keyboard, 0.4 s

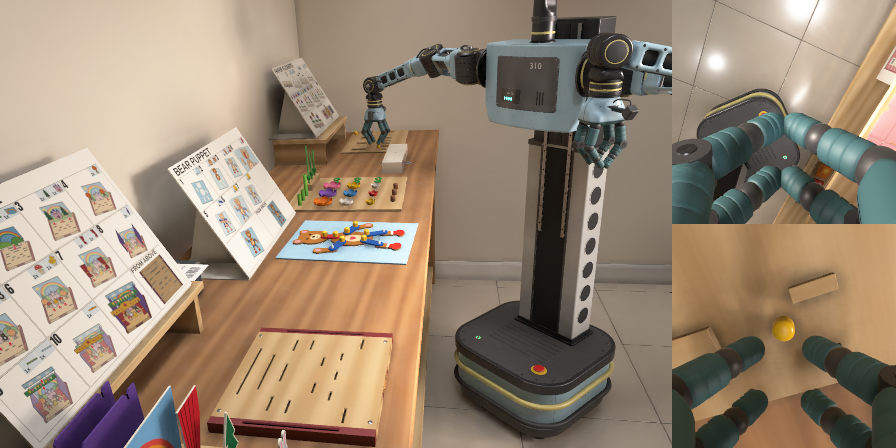R 127 520 2228, -1 100 -3, 88 0 -47, 21, tips 19 -19 131, 19 18 131, -19 18 131, -19 -18 131. L 528 338 1130, 0 100 0, -98 0 -20, 0, tips 19 7 130, 19 -6 131, -19 -8 131, -19 5 130. Base. Camera 1343, -3 37 93, 100 7 0

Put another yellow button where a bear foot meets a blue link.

R> f17 w1
